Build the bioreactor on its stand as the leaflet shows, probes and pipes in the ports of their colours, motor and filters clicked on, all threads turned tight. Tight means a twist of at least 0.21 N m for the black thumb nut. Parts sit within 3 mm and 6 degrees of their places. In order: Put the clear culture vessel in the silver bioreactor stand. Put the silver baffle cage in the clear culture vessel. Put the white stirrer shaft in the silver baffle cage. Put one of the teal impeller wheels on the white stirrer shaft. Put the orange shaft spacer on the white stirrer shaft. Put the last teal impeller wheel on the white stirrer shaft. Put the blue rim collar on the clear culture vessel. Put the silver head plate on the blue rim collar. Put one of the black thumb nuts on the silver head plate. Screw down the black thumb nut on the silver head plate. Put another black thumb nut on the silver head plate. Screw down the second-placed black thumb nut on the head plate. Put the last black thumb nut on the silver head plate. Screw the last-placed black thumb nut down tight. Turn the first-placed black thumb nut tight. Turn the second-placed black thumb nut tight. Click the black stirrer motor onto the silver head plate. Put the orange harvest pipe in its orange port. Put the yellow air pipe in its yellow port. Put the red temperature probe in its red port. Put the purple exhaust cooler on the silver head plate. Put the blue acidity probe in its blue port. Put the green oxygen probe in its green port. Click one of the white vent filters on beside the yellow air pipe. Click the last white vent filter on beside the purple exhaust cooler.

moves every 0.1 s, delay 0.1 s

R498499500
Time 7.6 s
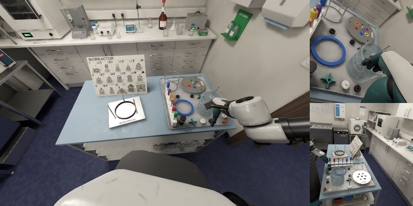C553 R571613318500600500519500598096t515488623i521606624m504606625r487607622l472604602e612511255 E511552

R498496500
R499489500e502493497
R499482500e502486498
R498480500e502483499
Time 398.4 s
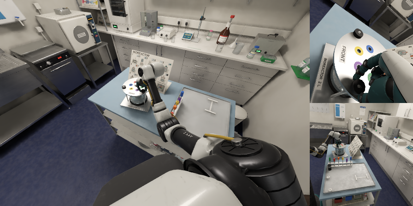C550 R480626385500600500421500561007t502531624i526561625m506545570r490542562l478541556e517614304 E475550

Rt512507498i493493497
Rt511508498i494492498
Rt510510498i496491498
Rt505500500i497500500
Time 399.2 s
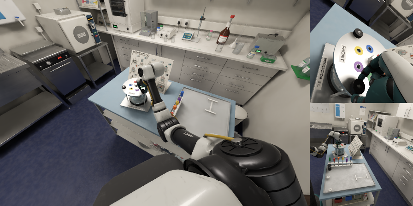C550 R480626385500600500421500561018t514523624i516568625m506545570r490542562l478541556e517614304 E475550

Rt485505500i513496500
Rt485508500i513492500
Rt492509500i507492500
Rt501509500i500491499
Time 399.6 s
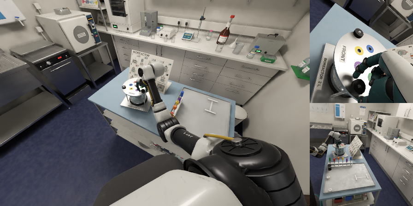C550 R480626385500600500421500561011t498528624i531563625m506545570r490542562l478541556e517614304 E475550

Rt508511499i495490498
Rt509510499i494490497
Rt509506500i495492498
Rt509505500i495493498
Rt510505499i494493497
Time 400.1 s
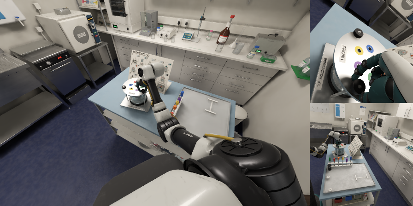C550 R480626385500600500421500561004t500533624i529559625m506545570r490542562l478541556e517614304 E475550

Rt511505499i493494497
Rt512506498i493494497
Rt512507498i493493497
Rt512508498i494492497
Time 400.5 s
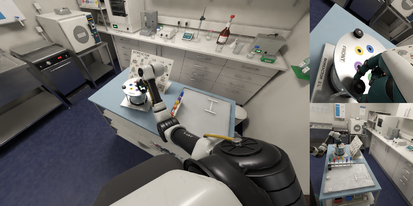C550 R480626385500600500421500561010t504529624i524563626m506545570r490542562l478541556e517614304 E475550

Rt511509497i495491497
hold
Rt503498500i498501500
Rt502496500i500504500
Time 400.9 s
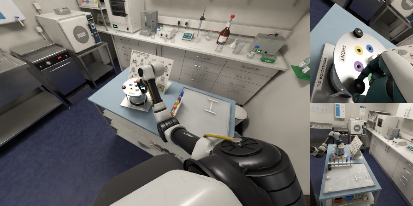C550 R480627385500600500421500561013t513527624i516565625m506545570r490542562l478541556e517614304 E475550

Rt500496500i501504500
Rt494499500i506501500
Rt488503500i512497500
Rt485507500i514493500
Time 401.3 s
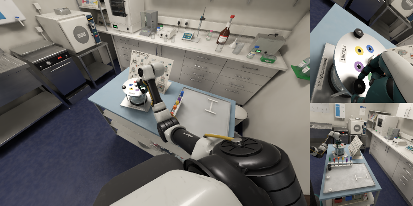C550 R480626385500600500421500561019t512523624i517569626m506545570r490542562l478541556e517614304 E475550

Rt489509500i510492500
Rt497509500i503492499
Rt505510499i497491498
Rt509510499i494490497
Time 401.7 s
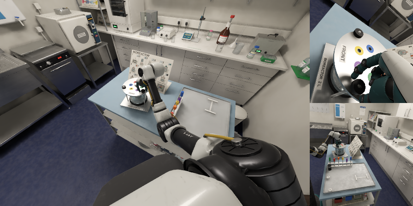C550 R480626385500600500421500561006t497531624i532561626m506545570r490542562l478541556e517614304 E475550

Rt509506500i494492498
Rt509505500
Rt509505499i494493497
Rt510505499i494493497
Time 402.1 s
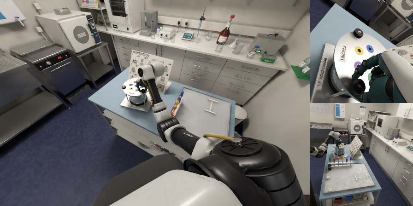C550 R480626385500600500421500561005t501533624i529560626m506545570r490542562l478541556e517614304 E475550

Rt511505498i493493497
Rt511506498i493493497
Rt511507498i493492497
Rt510509498i495491497
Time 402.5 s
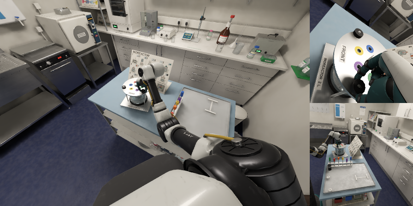C550 R480627385500600500421500561011t507529624i522563626m506545570r490542562l478541556e517614304 E475550

Ri497491497
Rt503499499i497501499
Rt502496499i499504499
Rt501495500i500504500
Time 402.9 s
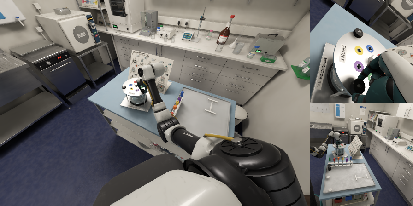C550 R480627385500600500421500561014t513527624i516566625m506545570r490542562l478541556e517614304 E475550

Rt497497500i504502500
Rt490501500i510499500
Rt485506500i514494500
Rt486508500i513492500
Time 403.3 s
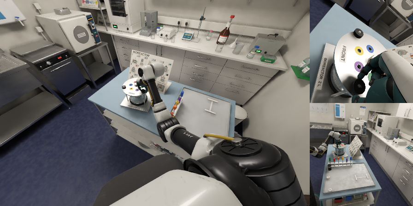C550 R480626385500600500421500561019t510523624i520569625m506545570r490542562l478541556e517614304 E475550

Rt494509500i506492500
Rt502510500i498491499
Rt508510499i494490498
Rt509506500i494492498
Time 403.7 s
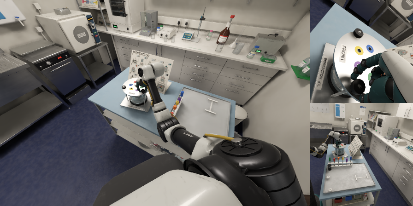C550 R480626385500600500421500561004t498533624i531559625m506545570r490542562l478541556e517614304 E475550

Ri495493498
Rt509504500i495494498
Rt509505499i494494497
Rt510505498i493494497
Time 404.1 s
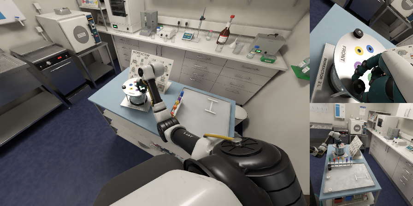C550 R480626385500600500421500561004t501533624i528559626m506545570r490542562l478541556e517614304 E475550

Rt511506498i493494497
Rt512507498i494493497
Rt511508498i494492497
Rt510509497
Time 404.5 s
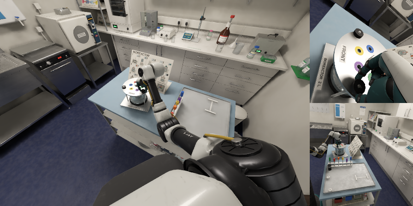C550 R480627385500600500421500561011t507528624i521564626m506545570r490542562l478541556e517614304 E475550

Rt504500499i496500499
Rt502498500i498503500
Rt501496500i499505500
Rt499497500i502503500
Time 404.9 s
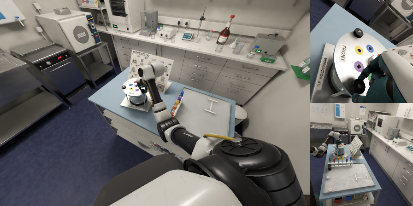C550 R480627385500600500421500561015t513525624i515566625m506545570r490542562l478541556e517614304 E475550

Rt493499500i508501500
Rt487504500i513496500
Rt485508500i514493500
Rt491509500i509492500
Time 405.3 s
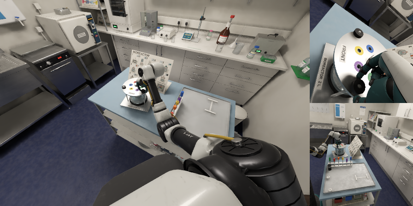C550 R480626385500600500421500561018t506524624i523568626m506545570r490542562l478541556e517614304 E475550

Rt499509500i502492499
Rt506510499i495490498
Rt508510499i493490497
Rt508505500i494493498
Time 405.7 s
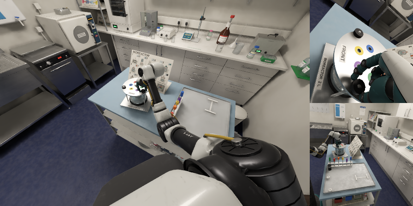C550 R480626385500600500421500561003t499534624i531559625m506545570r490542562l478541556e517614304 E475550

Rt508504500
Rt509504499i495494497
Rt510505498i494494497
Rt511505498i493494497
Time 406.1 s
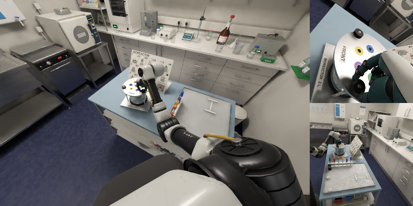C550 R480626385500600500421500561005t501532624i527560625m506545570r490542562l478541556e517614304 E475550

Rt512506498i494493497
Rt511508498i494493497
Rt510509497i495492497
Rt509510497
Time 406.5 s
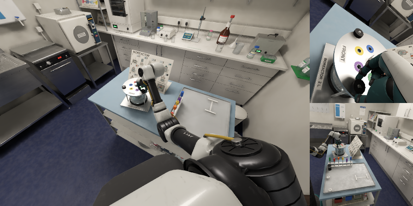C550 R480627385500600500421500561012t508527624i520564625m506545570r490542562l478541556e517614304 E475550

Rt504499500i498501500
Rt502497500i499504500
Rt500497500i500504500
Rt495498500i505502500
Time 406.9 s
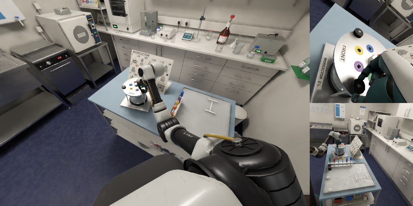C550 R480627385500600500421500561016t514525624i515567625m506545570r490542562l478541556e517614304 E475550

Rt488502500i511498500
Rt485506500i514494500
Rt488508500i512492500
Rt496509500i505492500
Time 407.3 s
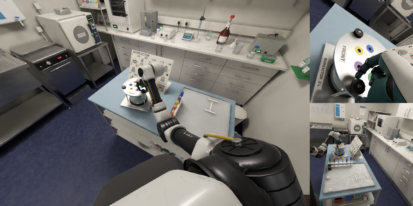C550 R480626385500600500421500561016t502525624i526566625m506545570r490542562l478541556e517614304 E475550

Rt504510499i498491498
Rt508511499i493490497
Rt509506500
Ri495493498
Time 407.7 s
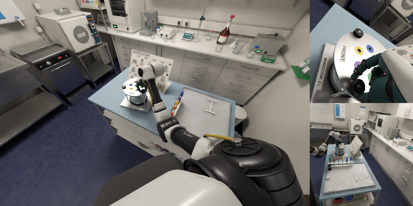C550 R480627385500600500421500561003t499534624i530559625m506545570r490542562l478541556e517614304 E475550

Rt509505500i495493498
Rt510505499i494493497
Rt511505498i493494497
Rt512506498i493493497
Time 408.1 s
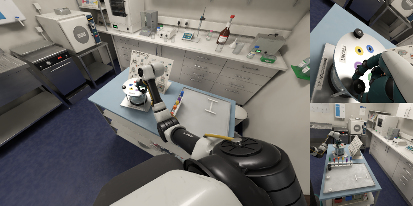C550 R480626385500600500421500561006t501531624i527561626m506545570r490542562l478541556e517614304 E475550

Rt512507498i493493497
Rt512509498i494492497
Rt510510497i496491497
Rt505500500i497500500
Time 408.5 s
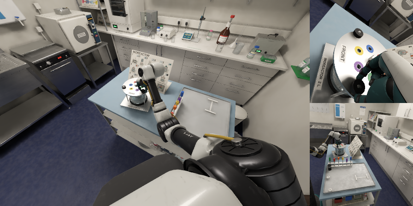C550 R480627385500600500421500561013t509527624i518565626m506545570r490542562l478541556e517614304 E475550

Rt503497500i499502500
R499498498t502496500i500504500
Rt498497499i503502499
Rt491500499i509500499
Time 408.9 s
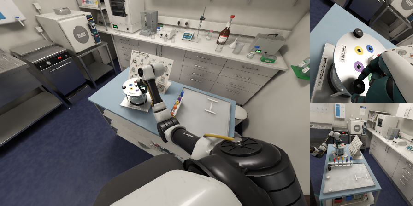C550 R480626385500600500421500561018t514524624i515568626m506545570r490542562l478541556e517614304 E475550

Rt485505500i513495500
Rt485508500i513493500
Rt492509500i507492500
Rt501509500i500491499
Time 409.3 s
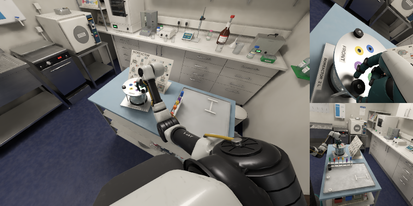C550 R480627385500600500421500561013t499527624i529565625m506545570r490542562l478541556e517614304 E475550

Rt508510499i495490498
Rt509509499i494490497
Rt509505500i495492498
Rt509505500i494493498
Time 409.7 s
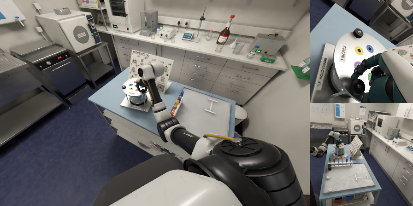C550 R480627385500600500421500561003t499534624i530559625m506545570r490542562l478541556e517614304 E475550

Rt510505499i494493497
Rt511505499i493493497
Rt511506498i493493496
Rt511507498i493493497
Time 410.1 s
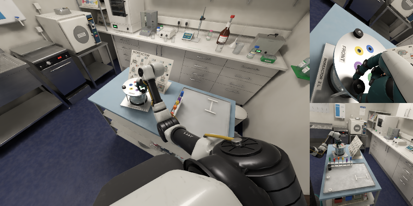C550 R480627385500600500421500561008t503531624i526562626m506545570r490542562l478541556e517614304 E475550

Rt511508498i494492497
Rt510509497i495491497
hold
Rt503498500i498502500
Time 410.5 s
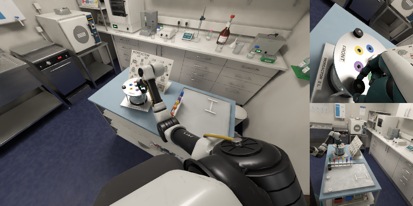C550 R480627385500600500421500561013t512527624i517565625m506545570r490542562l478541556e517614304 E475550

Rt501495500i499504500
Rt499496500i501504500
Rt493498500i506501500
Rt487503500i512497500
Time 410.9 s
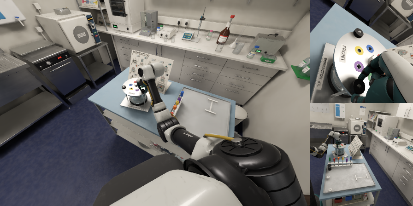C550 R480627385500600500421500561018t514523624i515568625m506545570r490542562l478541556e517614304 E475550

R500499499t485507500i514493500
Rt489509500i510492500
Rt498509499i503492499
Rt505510499i496491498
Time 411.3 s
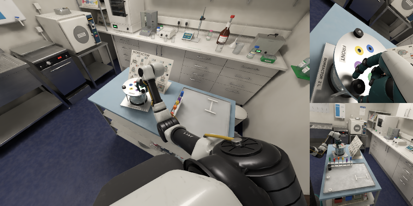C550 R480627385500600500421500561010t497528624i531563625m506545570r490542562l478541556e517614304 E475550

Rt509510499i494490497
Rt509505500i495492498
Ri495493498
Rt509504500i494494498
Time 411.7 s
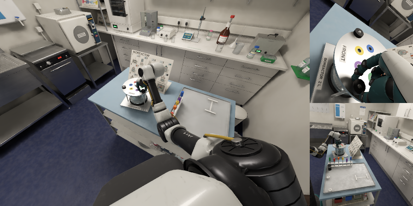C550 R480627385500600500421500561002t500535624i529559625m506545570r490542562l478541556e517614304 E475550

Rt510504499i494494497
Rt511505499i494494497
Rt511506498i493493497
Rt511507498i493492497
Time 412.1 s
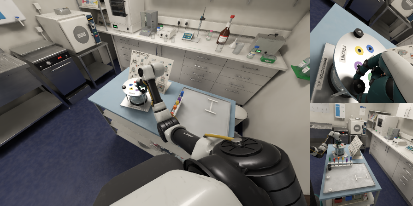C550 R480627385500600500421500561008t504531624i525562626m506545570r490542562l478541556e517614304 E475550

Rt510508497i494491497
Rt509509497i497491497
Rt504499500i498501500
Rt502496500i499504500
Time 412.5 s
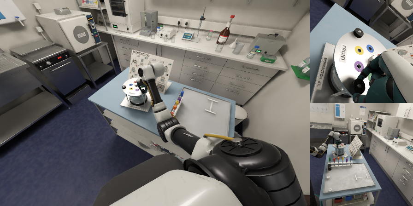C550 R480627385500600500421500561013t512527624i516565625m506545570r490542562l478541556e517614304 E475550

Rt501496500i500504500
Rt497497500i504502500
Rt490501500i510499500
Rt485506500i514495500
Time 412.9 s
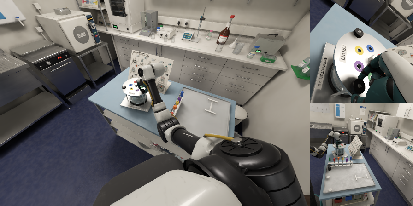C550 R480627385500600500421500561019t513523624i517569625m506545570r490542562l478541556e517614304 E475550

Rt486508500i513493500
Rt494509499i506492499
Rt502509499i498491498
Rt508510499i494490497
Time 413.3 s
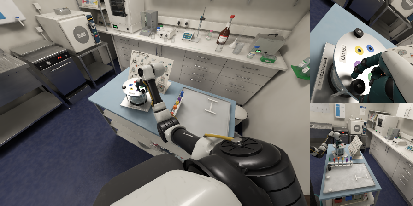C550 R480627385500600500421500561008t497530624i532562625m506545570r490542562l478541556e517614304 E475550

Rt509506500i494492498
hold
Rt509504500i495493498
Rt509504499i494494497
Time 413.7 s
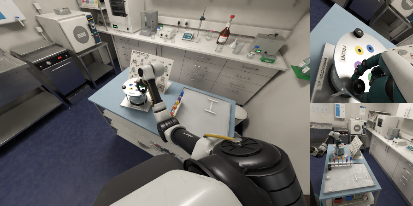C550 R480627385500600500421500561003t500534624i529559625m506545570r490542562l478541556e517614304 E475550

Rt510505499i493494497
Rt511505498i493494497
Rt512507498i493493497
Rt512508497i494492497
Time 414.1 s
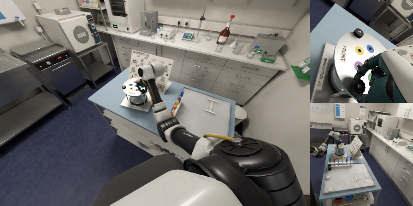C550 R480627385500600500421500561009t505529624i523563625m506545570r490542562l478541556e517614304 E475550

Ri495491497
Rt505500500i497500500
Rt503498500i499502500
Rt502496500i500504500
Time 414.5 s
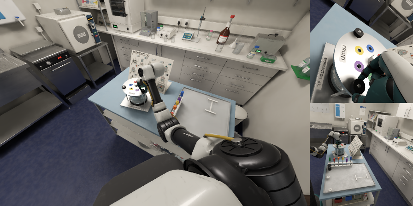C550 R480627385500600500421500561014t513526624i515565625m506545570r490542562l478541556e517614304 E475550

Rt499497500i502503500
Rt492499500i507501500
Rt486504500i513496500
Rt485508500i514493500
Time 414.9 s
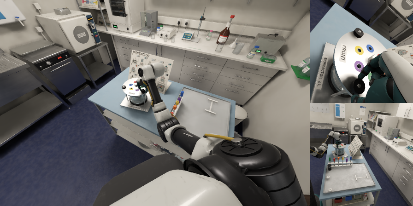C550 R480627385500600500421500561019t512522624i518569625m506545570r490542562l478541556e517614304 E475550

Rt491509500i509492500
Rt499509500i501492499
Rt506510499i495490498
Rt508510499i493490497
